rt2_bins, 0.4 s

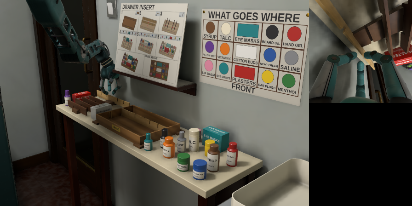R 439 423 884, 6 33 -94, -71 68 19, 21, tips 0 -19 152, 16 9 152, -16 10 152. Base. Camera -54 -1131 1335, 41 86 -31, 90 -44 -1

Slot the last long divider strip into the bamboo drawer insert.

0 130 128 112 128 128 128 219 128 128 128 128 128 128 128 128 128 128 128 128
